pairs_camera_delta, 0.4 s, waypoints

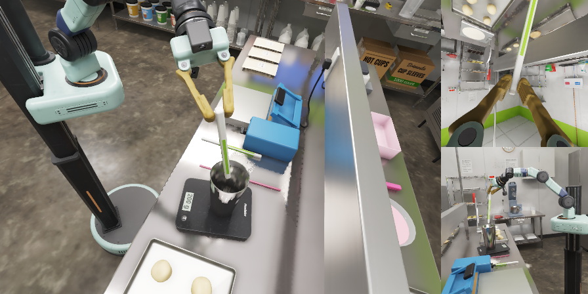R -4 -57 348, 27 96 -12, 96 -26 7, 12. Camera 649, 11 -65 -75

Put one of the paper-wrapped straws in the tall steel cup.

position x=+11 y=+72 z=+106 rotation rx=-3.1 ry=-5.1 rz=+3.7 grip=-1
